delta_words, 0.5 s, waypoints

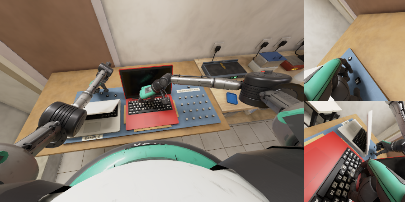R -34 565 352, -1 99 13, -99 0 -11, 4, tips 18 32 106, 19 60 108, 6 44 69, -10 41 61, -21 40 55. L -357 585 439, -1 99 -12, 100 1 0, 27, tips 16 -18 106, 16 -76 108, 6 -44 74, -10 -40 66, -21 -38 59. Base. Head -7 58. Camera 1465, 0 85 53, 100 0 0

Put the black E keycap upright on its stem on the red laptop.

R left 5 down 11 away 1 cw 2 close 3t500502499i500497499m500500500r500500500l500500500 L left 2 down 13 near 3 tipaway 0 close 16t501489500i501512500m500500499r500500499l500500500 B500500500 E500500
